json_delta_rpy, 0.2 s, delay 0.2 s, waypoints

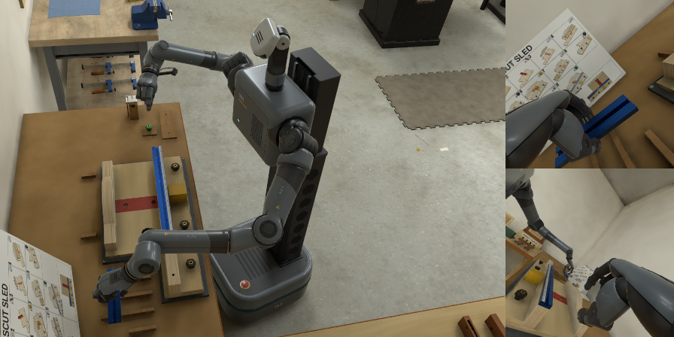R 374 -349 208, 38 55 -74, 42 61 67, 20, tips 17 21 124, 26 71 125, 6 44 75, -13 40 67. L 737 274 72, 3 -1 -100, -95 31 -3, 31, tips 17 -23 123, 26 -71 124, 6 -71 124, -13 -42 57. Base. Camera 848 1089 1454, -39 -57 -72, -87 49 8

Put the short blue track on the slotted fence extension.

{"right": {"position": {"x": -0.8, "y": -0.2, "z": 0.3}, "rotation": {"roll": -0.1, "pitch": 0.1, "yaw": -0.1}, "thumb": {"thumb_x": 0.1, "thumb_y": 0.0, "thumb_z": 0.0}, "index": {"index_x": -0.1, "index_y": 0.0, "index_z": 0.0}, "middle": {"middle_x": 0.0, "middle_y": 0.0, "middle_z": -0.7}, "ring": {"ring_x": -0.2, "ring_y": 0.4, "ring_z": -0.4}}, "left": {"position": {"x": -98.7, "y": -10.7, "z": 48.6}, "rotation": {"roll": 0.2, "pitch": 0.6, "yaw": -0.1}, "grip": 0.17, "thumb": {"thumb_x": 2.2, "thumb_y": -20.5, "thumb_z": -5.5}, "index": {"index_x": -1.0, "index_y": 11.0, "index_z": -2.0}, "middle": {"middle_x": 0.0, "middle_y": 10.1, "middle_z": -3.1}, "ring": {"ring_x": 0.0, "ring_y": -1.2, "ring_z": -0.1}}, "base": {"forward": -0.2, "left": 0.0, "turn_left": 0.0}}
